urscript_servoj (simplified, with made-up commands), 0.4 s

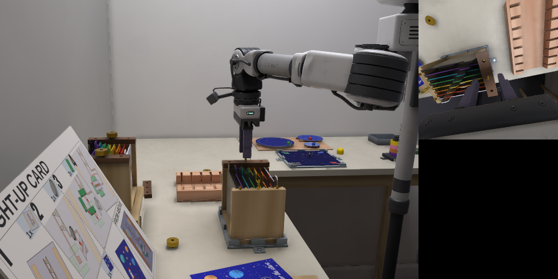R joints -84 98 81 135 78 91 112, 562 87 176, -1 0 -100, 28 -96 0, 42. Torso joints 654. Base. Camera 455 1110 454, 19 -95 -24, -98 -19 1
servoj([-1.4589, 1.7089, 1.4222, 2.3540, 1.3614, 1.5805, 1.9486])
rq_move(157)
set_torso([0.654])
set_base([0.000, 0.000, 0.0000])

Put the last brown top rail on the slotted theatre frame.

servoj([-1.3444, 1.7684, 1.4075, 2.2274, 1.3105, 1.5769, 1.7313])
